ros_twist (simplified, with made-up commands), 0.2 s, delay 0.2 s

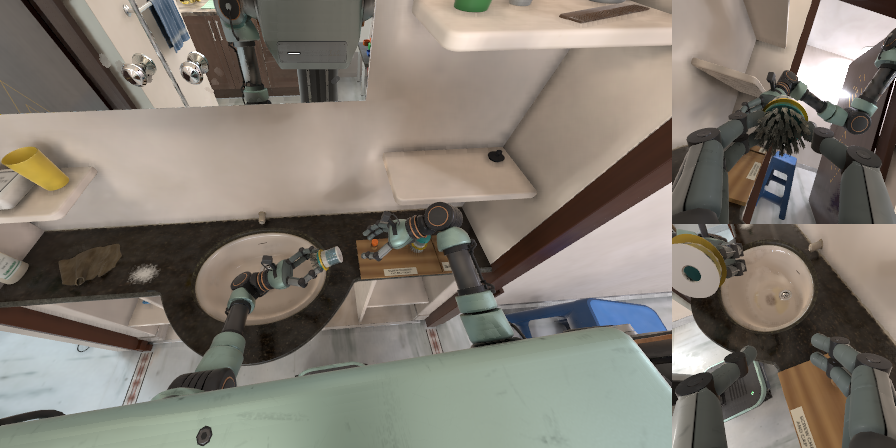R 470 -157 984, 20 67 -71, 93 -36 -8, 60, tips 0 -39 145, 12 38 146, -12 38 147. L 419 1 1010, 4 -93 38, -96 6 26, 39, tips 0 28 145, 12 -28 146, -12 -27 146. Base. Camera 125 -11 1604, 57 -8 -82, -14 -99 0

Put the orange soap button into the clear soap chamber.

right_twist: {linear: {x: 0.037, y: -0.042, z: -0.050}, angular: {x: -0.69, y: -0.98, z: 1.11}}
right_gripper: {position: 0.060}
right_thumb: {thumb_x: 0.000, thumb_y: 0.000, thumb_z: 0.000}
right_index: {index_x: 0.000, index_y: 0.000, index_z: 0.000}
right_middle: {middle_x: 0.000, middle_y: 0.000, middle_z: 0.000}
left_twist: {linear: {x: -0.001, y: 0.002, z: 0.003}, angular: {x: -0.02, y: 1.86, z: -0.72}}
left_gripper: {position: 0.024}
left_thumb: {thumb_x: 0.000, thumb_y: 0.000, thumb_z: 0.000}
left_index: {index_x: 0.000, index_y: 0.000, index_z: 0.000}
left_middle: {middle_x: 0.000, middle_y: 0.000, middle_z: 0.000}
cmd_vel: {linear: {x: 0.000, y: 0.000}, angular: {z: 0.00}}
